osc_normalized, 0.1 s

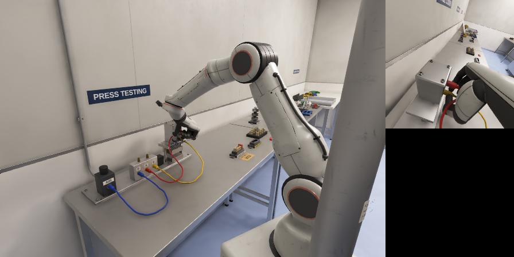R 771 37 129, 33 11 -94, 33 -94 0, 0, tips 25 50 154, 26 82 155, 9 61 95, -14 58 87, -30 57 78. Base. Camera -177 449 529, 85 -44 -30, -46 -89 -1

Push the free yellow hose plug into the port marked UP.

[0.000, 0.000, 0.000, 0.000, 0.000, 0.000, 0.81, -0.001, -0.007, -0.001, -0.001, 0.007, 0.001, 0.000, 0.001, 0.009, 0.001, -0.004, 0.007, -0.002, 0.004, 0.009, -0.002, -0.001, 0.000]
